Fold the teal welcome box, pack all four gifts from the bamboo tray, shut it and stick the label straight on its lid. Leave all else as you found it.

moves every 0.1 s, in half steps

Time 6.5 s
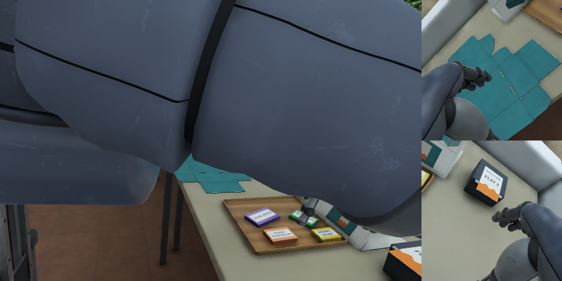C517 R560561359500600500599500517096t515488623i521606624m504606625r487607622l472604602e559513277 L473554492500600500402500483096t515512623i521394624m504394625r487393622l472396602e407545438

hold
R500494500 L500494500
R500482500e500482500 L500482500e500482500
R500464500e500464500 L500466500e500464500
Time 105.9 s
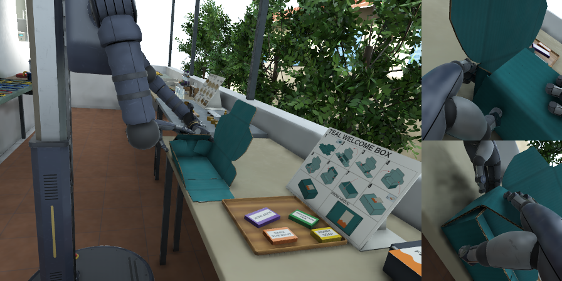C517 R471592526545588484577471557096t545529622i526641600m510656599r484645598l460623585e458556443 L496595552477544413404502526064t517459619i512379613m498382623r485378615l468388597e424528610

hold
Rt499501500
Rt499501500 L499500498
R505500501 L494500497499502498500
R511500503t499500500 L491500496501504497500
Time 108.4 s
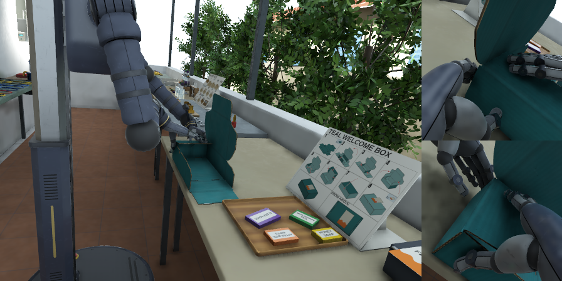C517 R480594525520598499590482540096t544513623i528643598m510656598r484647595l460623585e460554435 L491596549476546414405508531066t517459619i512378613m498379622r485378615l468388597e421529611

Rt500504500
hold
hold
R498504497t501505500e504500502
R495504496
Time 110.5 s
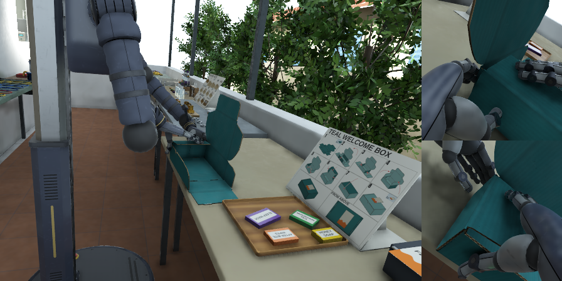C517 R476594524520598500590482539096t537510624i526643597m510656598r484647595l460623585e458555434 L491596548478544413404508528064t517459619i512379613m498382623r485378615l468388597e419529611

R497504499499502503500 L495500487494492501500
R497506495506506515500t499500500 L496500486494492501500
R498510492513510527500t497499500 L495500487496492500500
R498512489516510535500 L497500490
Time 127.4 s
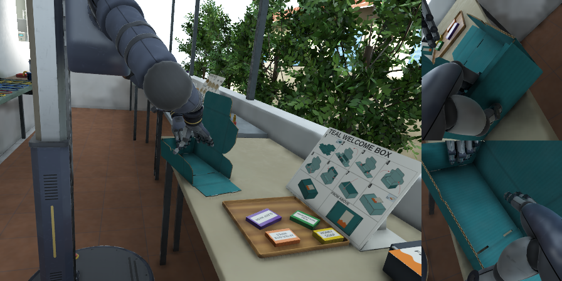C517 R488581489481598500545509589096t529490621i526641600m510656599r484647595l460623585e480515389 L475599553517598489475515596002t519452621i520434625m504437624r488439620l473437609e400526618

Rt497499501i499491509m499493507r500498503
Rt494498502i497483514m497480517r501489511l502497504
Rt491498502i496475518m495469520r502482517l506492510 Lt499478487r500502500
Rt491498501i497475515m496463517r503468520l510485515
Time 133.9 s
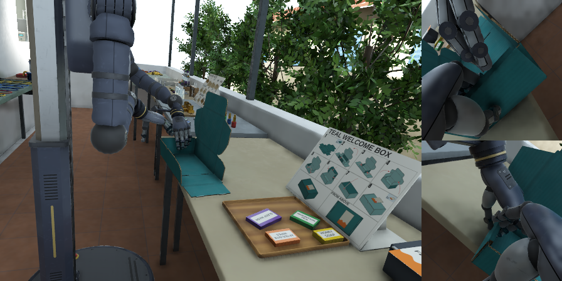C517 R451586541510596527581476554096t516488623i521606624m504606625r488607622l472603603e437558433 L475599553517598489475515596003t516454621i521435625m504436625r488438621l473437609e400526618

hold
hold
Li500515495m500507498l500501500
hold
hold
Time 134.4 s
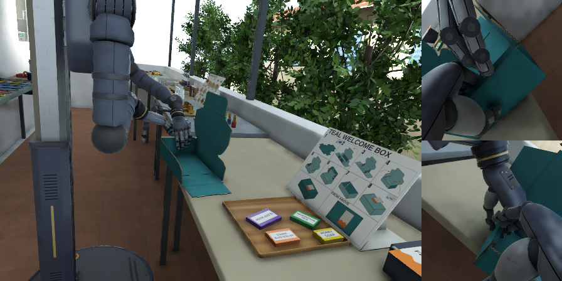C517 R451586541510596528581476554096t516488623i521606624m504606625r488607622l472603603e437558434 L475599553517598489475515596003t516454621i521435625m504436625r488438621l473437609e400526618

hold
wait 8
R501502495
R501506490 Lt500477487
R500510493
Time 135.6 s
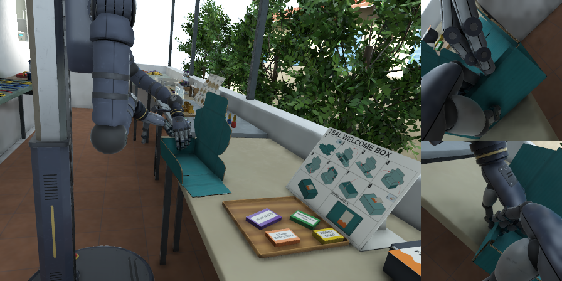C517 R452587540510596527581476554096t516488623i521606624m504606625r488607622l472603603e438558433 L475599553517598489475515596003t517454621i521435625m504436625r488438621l473437609e400526618

R501512497
R500514500
R499516498
R500516500m500500501
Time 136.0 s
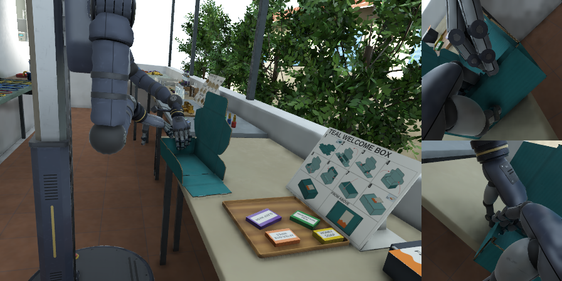C517 R451588540511595529581474553096t516488623i521606624m504608624r488607622l472603603e437558432 L475599553517598489475515596003t517454621i521435625m504436625r488438621l473437609e400526618

hold
hold
R502512499498500504500m499498502
hold
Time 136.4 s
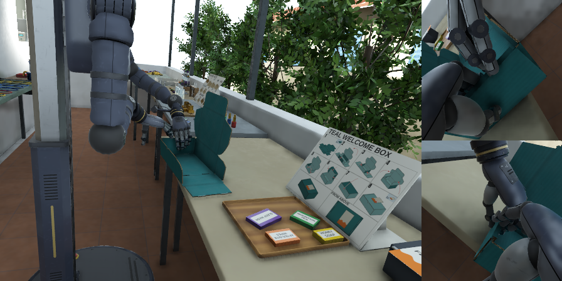C517 R451588540512595529580473553096t516488623i521606624m504608625r488607622l472603603e437558432 L475599553517598489475515596003t517454621i521435625m504436625r488438621l473437609e400526618

hold
R503512501
Rm499497502
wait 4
Lt499484492i500511497m501505498r501505498
Rm500497501 Lt498491496i500507498m501503499
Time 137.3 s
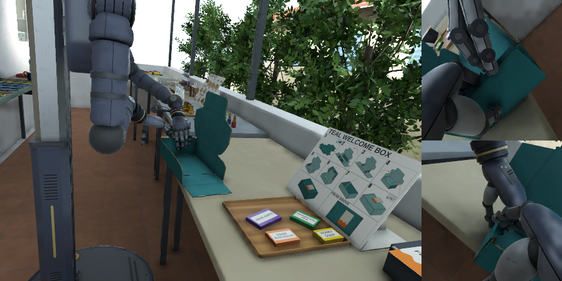C517 R451588540513595529580473553096t516488623i521606624m504607625r488607622l472603603e437558432 L475599553517598489475515596003t517454621i521435625m504436625r488438621l473437609e400526618

Lt497495498i500505499m500501499r500503498
Lt497498499i500503499r500502499
Lt497499500i500502499m500500499r500501500
Lt497501500m501500500r500499500
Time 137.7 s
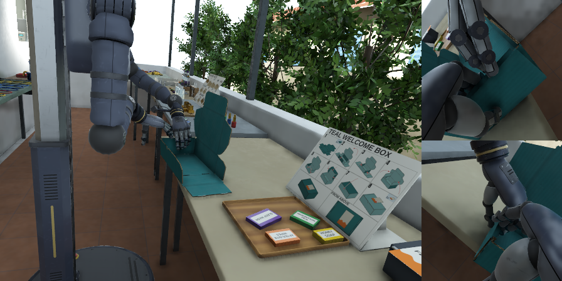C517 R451588540513595529580473553096t516488623i521606624m504607625r488607622l472603603e437558432 L475599552517598489475515596007t515456622i521434625m504436624r488438621l473438609e400526618

Rm499497502 Lt498501500i500502499
Lm500500501
Rm499496502 L502500503t500499500m499501500r500498501l500499500
Li500501500
Rm499496501 Lt501500500
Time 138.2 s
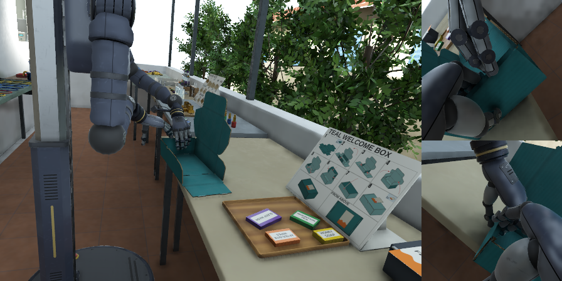C517 R451588540513595529580473553096t516488623i521606624m504607626r488607622l472603603e437558432 L475599553517598489475515596008t515457623i521434625m504436625r488436621l473437609e400526618

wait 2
Lt500501501i500503500
Ll500499500
hold
R502516499 L502502503t500499500
R502520499 Li499503499m500502500
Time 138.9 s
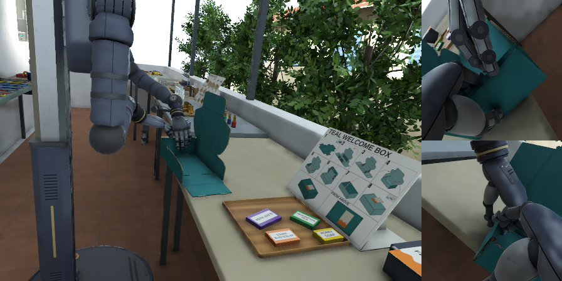C517 R451588540513595530580473553096t516488623i521606624m504607625r488607622l472603603e437558432 L475599553517598489475515596009t515458624i521434626m504436625r488435621l473436609e400526618

R502522499
R502524499m499495502
R502524499 Li500503499
Rm498493502
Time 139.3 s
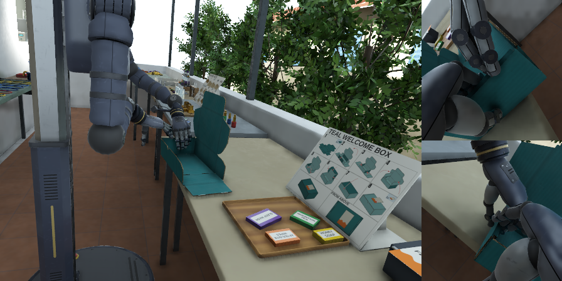C517 R451589540514594530580471553096t516488623i521606624m505609624r488607622l472603603e437558432 L475599553517598489475515596008t515458624i521435625m504436625r488435621l473436609e400526618

Rm498492502
hold
Rm498491503 L501500502
hold
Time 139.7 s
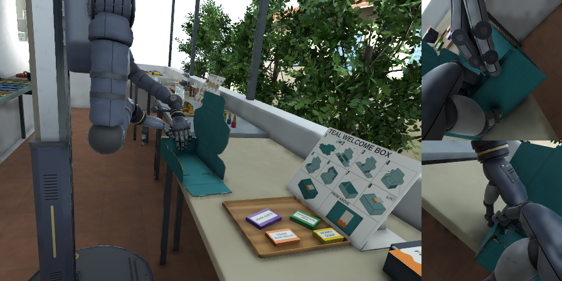C517 R451589540514594530580471553096t516488623i521606624m504609624r488607622l472603603e437558432 L475599553517598489475515596008t515458624i521435625m504436625r488435621l473436609e400526618

Rm498490503
hold
Rm498489503
hold
Rm498489504
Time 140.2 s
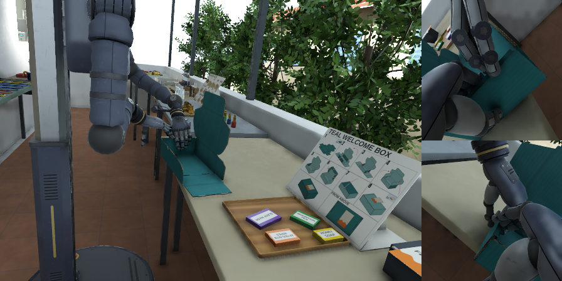C517 R451589540514594531580471553096t516488623i521606624m504608624r488607622l472603603e437558432 L475599553517598489475515596008t515458624i521435625m504436625r488435621l473436609e400526618

Rm498488504
hold
hold
Rm499488503
hold
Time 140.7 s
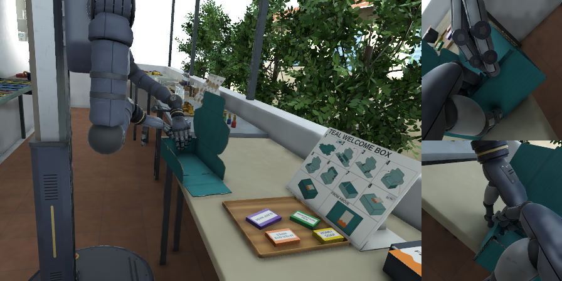C517 R451589540514594531580471553096t516488623i521606624m504608625r488607622l472603603e437558432 L475599553517598489475515596008t515458624i521435625m504436625r488435621l473436609e400526618

Rm499488503
Rm499487503
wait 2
Rm498487502 Lt501499499
hold
R502522499
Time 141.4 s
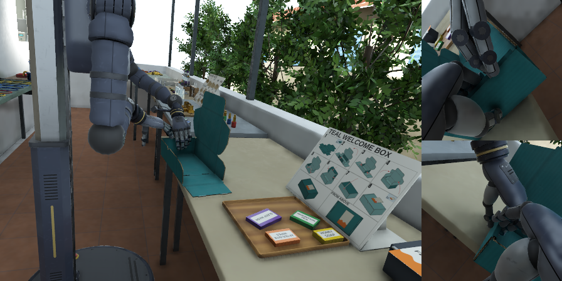C517 R452589540514594531580471553096t516488623i521606624m504607625r488607622l472603603e437558432 L475599553517598489475515596008t515458623i521435625m504436625r488435621l473436609e400526618

Rm499487502 Lt500499500
hold
hold
Rm499487503
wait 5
Rm498486503
hold
R499510498
R498488497e508502507
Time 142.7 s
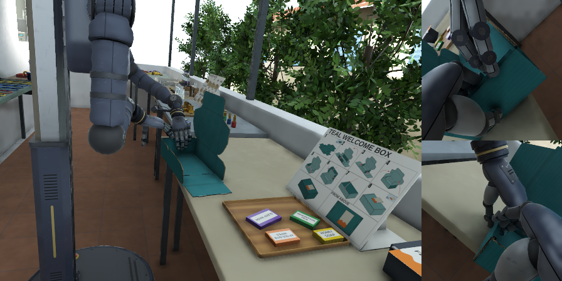C517 R452589540514594530580471553096t516488623i521606624m504607626r488607622l472603603e437558432 L475599553517598489475515596007t515458623i521435625m504436625r488435621l473436609e400526618

R503470482493496511500
R513462455493490511500
R527468427493488511500m501508499 Li500502500
R539482404489486513500m502512498e561464409
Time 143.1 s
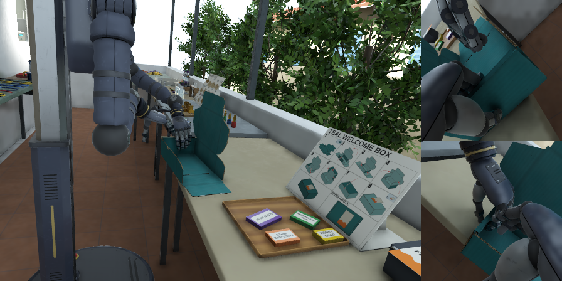C517 R454582531506596526578480559096t516488623i521606624m502596628r488607622l472603603e442556424 L475599553517598489475515596007t515458623i521435625m504437625r488435621l473436609e400526618

R547494397487486514500m502511498e571452403
R551502396483488514500e569442407
R551506401481492515500m500502499e563436413
R550508402481494515500e560428419
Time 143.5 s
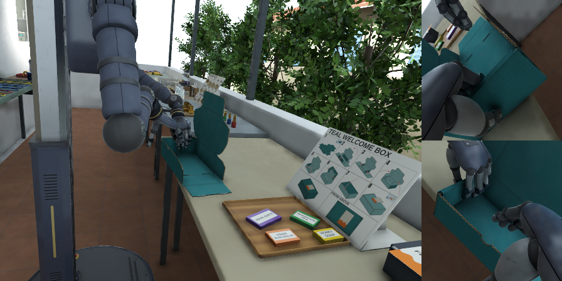C517 R464582509493599515574495567096t516488623i521606624m504606626r488607622l472603603e457544404 L475599553517598489475515596007t515458623i521435626m504437625r488435621l473436609e400526618

R539522415485494511500
R522542439491496508500
R503556461
R490556478
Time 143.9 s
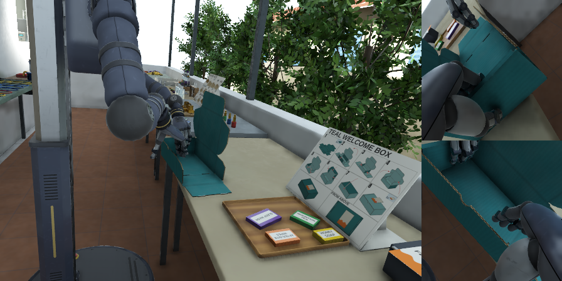C517 R469588495487599507572505569096t516488623i521606624m504606625r488607622l472603603e461533393 L475599553517598489475515596007t515459624i521435626m504437625r488435621l473436609e400526618

R479542487
R473520493
R467506496
R466500497498500501500
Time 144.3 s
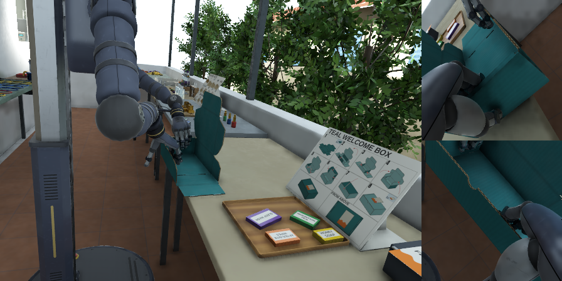C517 R465595492487599507572505569096t516488623i521606624m504606625r488607622l472603603e456534391 L475599553517598489475515596008t515459623i521436626m504437625r488435621l473436609e400526618

R474500499
R486500499
Ll499500500
hold
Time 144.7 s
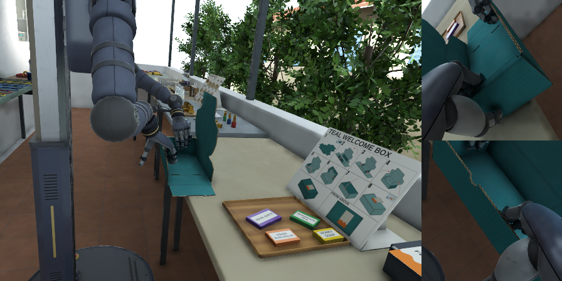C517 R460595492487599506572505569096t516488623i521606624m504606625r488607622l472603603e454535391 L475599553517598489475515596008t515459624i521436625m504436625r488435621l473434609e400526618

hold
Ll500501500
Ri500499500 Ll501501500
hold
Ri500499500 Lt500499500m500501500l500501500
Lt500501500i500499500m500499500r500499500l499499500
Ri500501500 Lt500502500i500498500m500498500r500498500l499498500
Lt500503500i500496500m500496500r500496500l500497500
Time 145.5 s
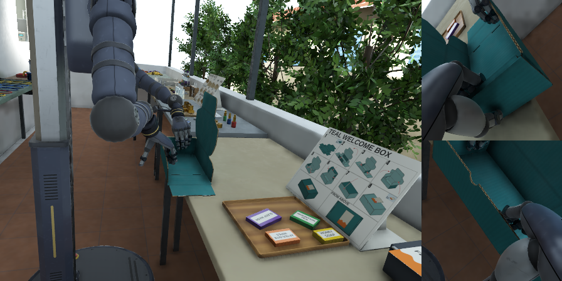C517 R460595492487599506572505569096t516488623i521605624m504606625r488607622l472603603e454535391 L475599553517598489475515596010t515460624i521435625m504435626r488434622l472433609e400526618

Lt500504500i500495500m500496500r500495500l500495500
Lt500515501i500490500m500491500r500490500l500490500
Lt500515501i500494500m500494500r500494500l500494500
Li500499500m500498500r500499500l500499500
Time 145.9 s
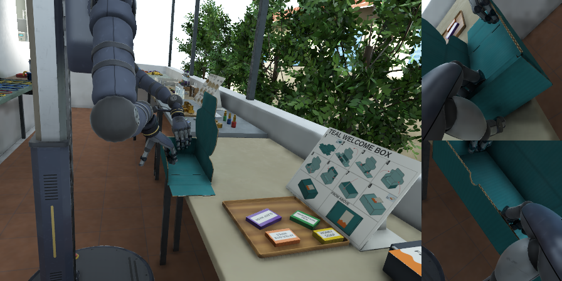C517 R460595492487599506572505569096t516488623i521607624m504606625r488607622l472603603e454535391 L475599553517598489475515596031t515473625i521426625m503427626r488425622l473424609e400526618

Ri500499500 Lt500505500r500503500
Ll500501500
Lr500501500
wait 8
L499500498
hold
hold
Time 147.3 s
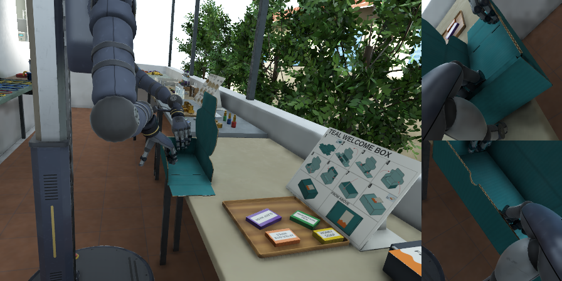C517 R460595492487599506572505569096t516488623i521605624m504606625r488607622l472603603e454535391 L475599553517598489475515596035t515478625i521428625m504428626r488428622l473426609e400526618

hold
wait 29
R505472501 L499464498t500504500i500496500m500497500r500497500l500497500
R513444502e523488496 L500430496t500512500i500488500m500488500r500488500l500488500
R518432499504500502500e531478489 L503416489501500502500t500519500i500482500m501483500r500482500l500482499
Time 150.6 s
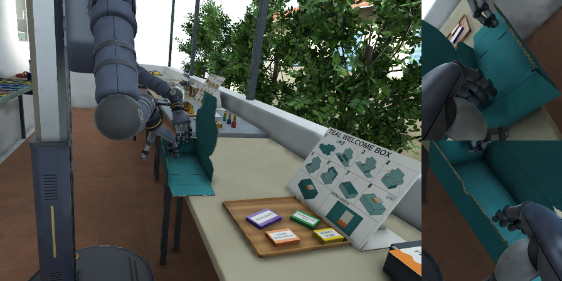C517 R462588492487599507572505569096t516488623i521605624m504606625r488607622l472603603e457534391 L475590552517598489475515596051t515485625i521420626m504420626r488420622l473417610e399523620

R520436491508500507500e531464477 L504426479503498505500m501486500
R530446476520500514500 L509452451506498510500
R540458461528500521500 L512482421510498517500l500499500
R544468452533500525500 L514500404513496522500r500499500e585540455
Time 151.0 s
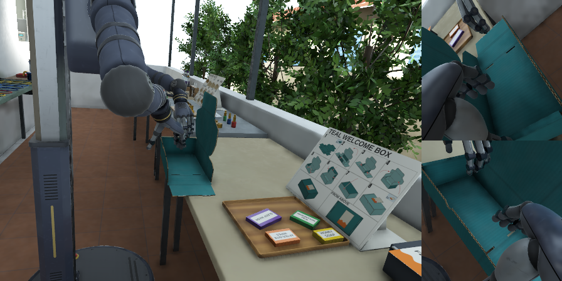C517 R468577487476595522572503570096t516488623i521605624m504606625r488607622l472603603e463519381 L476581540508600495473507596073t515497625i521410625m504410626r488409622l473407608e407524619

R542472453535500524500 L513506411514496520500
R529482470522500515500 L508504447509498511500
L501502481503498505500
hold
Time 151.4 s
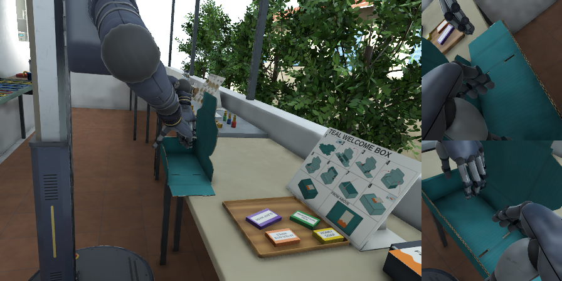C517 R473573482467588534572500570096t516488623i521605624m504606625r488607622l472603603e466501374 L477582530500600501471499596073t515498625i521410625m504409626r488409622l473407608e418529611

R498500504
hold
hold
hold
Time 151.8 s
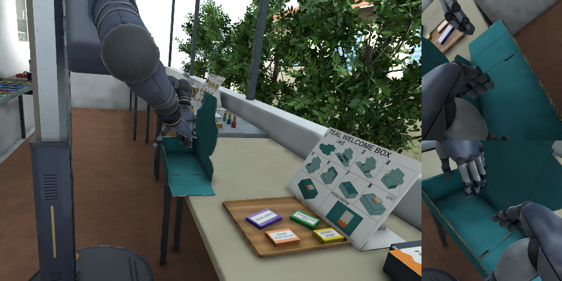C517 R473574482467588534572500570096t516488623i521605624m504606625r488607622l472603603e466502374 L477582531500600500471500596073t515498625i521410625m504409626r488409622l473407608e418529611

R502500499 L502500499
L500500500
R500500500
hold
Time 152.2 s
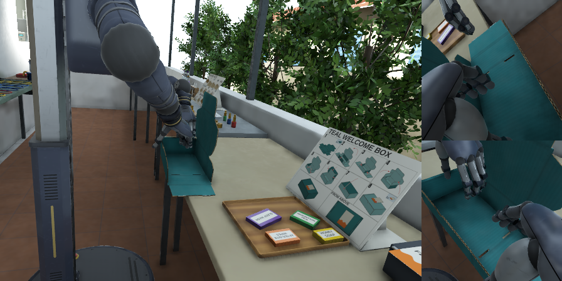C517 R473574482467588533572500570096t516488623i521605624m504606625r488607622l472603603e466501374 L477582531500600500471500596073t515498625i521410625m504409626r488409622l473407608e418529611

hold
hold
Rt499515502i501509497m500512498r499513495l498506497
Rt498524503i502514494m500513497r498515494l497505497
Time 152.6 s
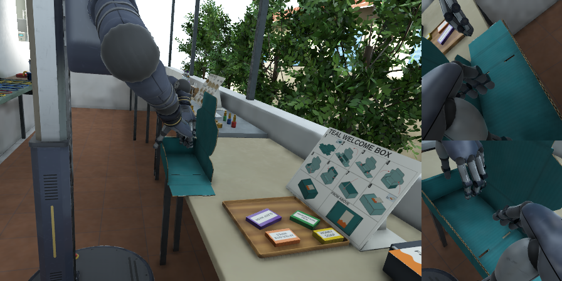C517 R473573482467588534572500570096t515497625i522612622m504614624r487615619l471606601e466502374 L477582531500600500471500596073t515498625i521410625m504409626r488409622l473407608e418529611

Rt499536502i501512494m500512497l497506496
Rt501531499i501507496m500508498l498505496
hold
Rm500503499
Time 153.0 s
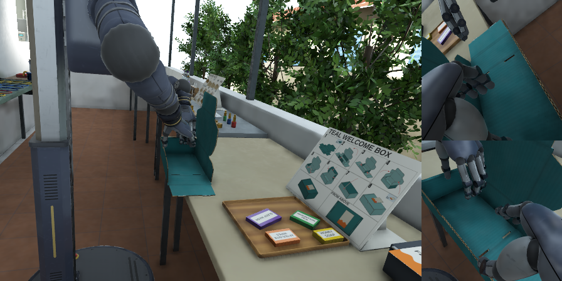C517 R473574482467588534572500570075t515531625i523618618m504624622r486622616l468612597e466502374 L477582530500600500471500596073t515498625i521410625m504409626r488409622l473407608e418529611

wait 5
R498498501
hold
hold
hold
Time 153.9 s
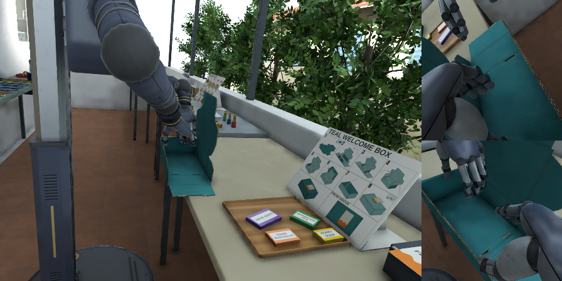C517 R473573482467588534572500570074t516533624i523619618m504625621r486622616l468612596e466502374 L477582531500600500471500596073t515498625i521410625m504409626r488409622l473407608e418529611

R504508479511512507500 L500526500
R506514459522524515500 L502550499
R503516454523524516500 L500554496
R500514463520518514500 L500544496
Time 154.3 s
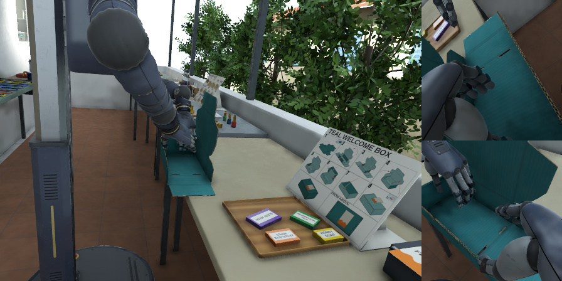C517 R474575476466581548580498560074t516533624i523619618m504625621r486622616l468612596e461496371 L478590530500600500470500596073t515498625i521410625m504409626r488409622l473407608e418532609

R501512469519516512500 L500540500
R501512469517516513500 L501538502
R505516460521522516500 L500538500
R507522448527528519500e393528495 L499540498
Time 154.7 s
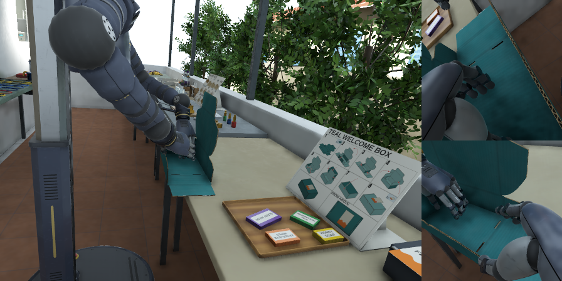C517 R474577470466569563587499549074t516532624i523619618m504625621r486622616l468612596e446499368 L478599530500600500471500596073t515498625i521410625m504409626r488409622l473407608e417535606

R505528441528530521500e389534504 L499538498
R503534445528530521500e405540516 L500532500
R501558469523524516500 L500520500
R497580499515516510500
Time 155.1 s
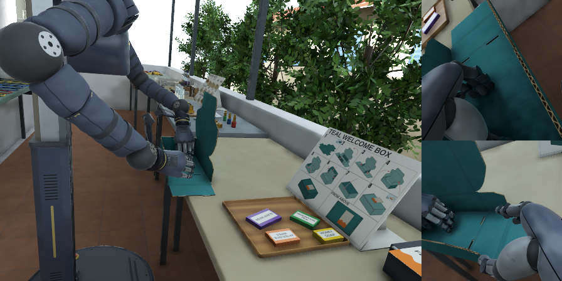C517 R475585460472550582595504530075t516532624i523619618m504625621r486622616l468612596e426508371 L478603529501600500471501596073t515498625i521410625m505411625r488409622l473407608e417536605

R495568535 Lm499497501
R491542561501502502500 Lt501498500
R497518571 Li500499500m499496501
R508506569 Lm498495501
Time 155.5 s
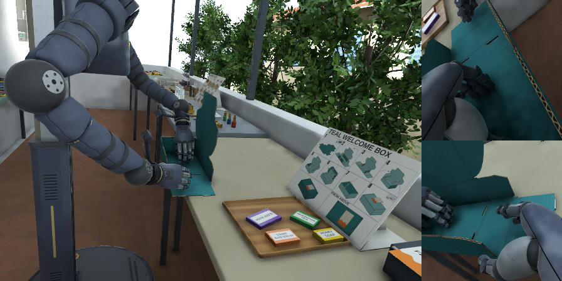C517 R473595469474546585596505527075t516532624i523620618m504625621r486622616l468612596e425521378 L478604529501600499471501596073t515498624i521410625m505411625r488409622l473407608e417536605

R534500554
R558500540 Lt501498500m498495501
R560500544t499501500
R546500559t499504499 Lm498495501
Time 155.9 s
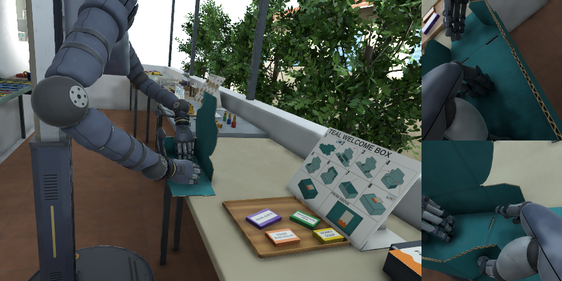C517 R482595481474547584596505527076t515531625i523620618m504625621r486622616l468612596e435527382 L478604529501600499471501596073t515498624i521409625m504411625r488409622l473407608e417536605

R522500570t497505498 Lm498494501
R498498573t496505498 Li501500500
R478498566t497503499
R465500555 Lt501497501m499494502
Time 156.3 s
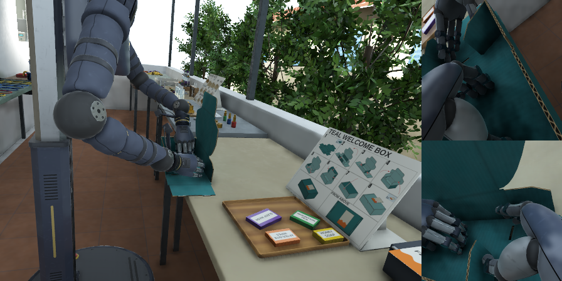C517 R483595496474547584596505527071t510536623i523620618m504625621r486622616l468612596e439534388 L478604530501600499471501596074t515498624i521409625m504410625r488409622l473407608e417536605

R461500544t501500500
R461500532t504499500 L498516504
R474500520t506498501
R491502505t506497501 Li499500500
